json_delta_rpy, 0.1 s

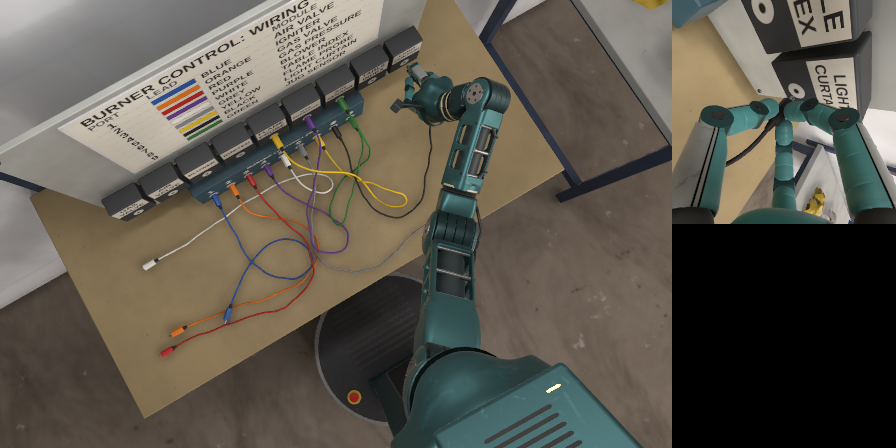R 586 -325 184, 77 -12 -62, 31 -79 53, 10, tips 0 -15 152, 8 5 149, -13 8 152. Base. Camera 269 62 1281, 11 -6 -99, -51 -86 0

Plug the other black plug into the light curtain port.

{"arm": {"position": {"x": 2.7, "y": 0.1, "z": 0.1}, "rotation": {"roll": 0.1, "pitch": -0.2, "yaw": -0.3}, "grip": 0.00}}
